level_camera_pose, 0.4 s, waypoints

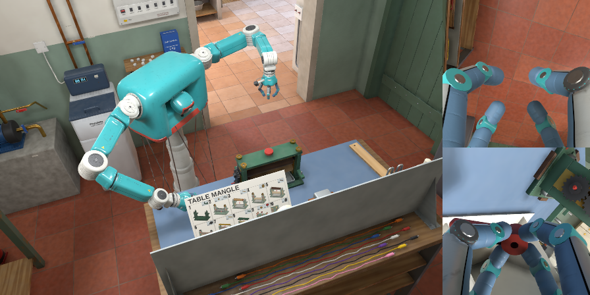R -182 1183 934, 78 56 28, 58 -81 -1, 17, tips 0 -15 122, 12 0 121, 0 15 122, -18 0 123. L 173 1029 1526, 0 100 0, -98 0 18, 35, tips 0 24 123, 24 0 123, 0 -25 123, -24 0 123. Base. Camera 1292, -6 67 74, 100 8 0
R454796483578556528558419499017t500500500i500500500m500500500r500500500 L543757632500600500402500518035t500500500i500500500m500500500r500500500 B500500500

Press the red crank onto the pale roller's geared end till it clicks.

R471796504594513531529421447002t500519488i475500483m498472481r531500478 L543757632500600500402500518036t500499500
